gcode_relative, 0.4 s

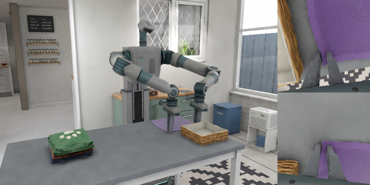R 612 -93 14, -10 0 -100, -100 3 10, 17. L 618 117 15, -10 0 -100, -100 3 10, 16. Base. Camera 1744 -845 517, -89 42 -19, 43 90 -1

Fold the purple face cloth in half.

T1 G91 G1 X-3.7 Y0.0 Z0.3 A0.0 B0.0 C0.0 S8.7
T2 G91 G1 X-3.2 Y0.5 Z0.4 A0.0 B0.0 C0.0 S9.4
